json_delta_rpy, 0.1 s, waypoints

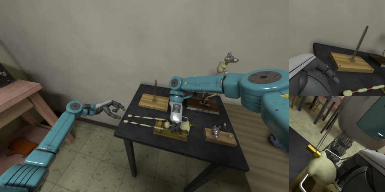R 455 -198 898, -5 -3 -100, -92 39 3, 17, tips 15 30 125, 21 62 125, 4 62 125. L 568 80 915, -32 -81 -50, -93 36 0, 28, tips 16 -17 125, 15 -76 125, 6 -43 74. Base. Head -6 40. Camera 151 -9 1378, 76 -8 -64, -10 -99 0

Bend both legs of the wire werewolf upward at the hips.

{"right": {"position": {"x": -0.1, "y": 4.9, "z": 17.9}, "rotation": {"roll": 0.0, "pitch": 0.3, "yaw": -1.0}, "thumb": {"thumb_x": -0.4, "thumb_y": -0.2, "thumb_z": -0.2}, "index": {"index_x": 0.6, "index_y": 0.6, "index_z": -0.4}, "middle": {"middle_x": 0.1, "middle_y": -0.2, "middle_z": -0.6}}, "left": {"position": {"x": 0.6, "y": 0.9, "z": 0.2}, "thumb": {"thumb_x": 0.0, "thumb_y": 0.2, "thumb_z": -0.4}, "index": {"index_x": -0.1, "index_y": -0.2, "index_z": 0.0}, "middle": {"middle_x": 0.0, "middle_y": 0.0, "middle_z": 0.5}}, "base": {"forward": 0.2, "left": 0.4, "turn_left": 0.0}, "head": {"pan": 0.2, "tilt": -0.1}}
